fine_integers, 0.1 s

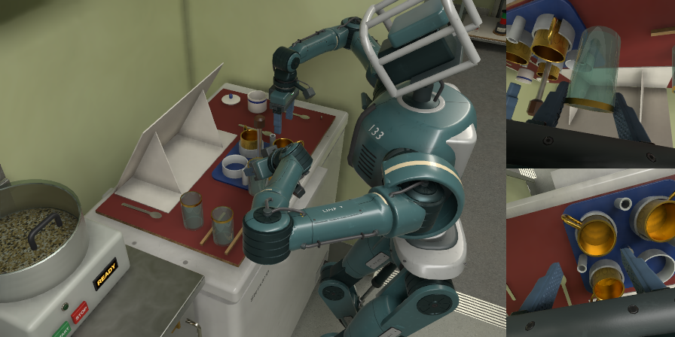R 341 -292 151, 0 0 -100, 34 94 0, 76. L 390 -52 163, 48 -60 -65, 78 62 0, 56. Base. Camera 275 981 1007, 10 -77 -63, -99 -12 -1
34092,-29182,15124,5346,30942,74,7648,39007,-5245,16256,10096,20861,-4644,5623,0,0,0

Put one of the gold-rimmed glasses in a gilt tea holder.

36099,-31304,18364,5349,30961,83,7648,35826,-8840,18099,10590,20664,-4863,5030,2,2,2
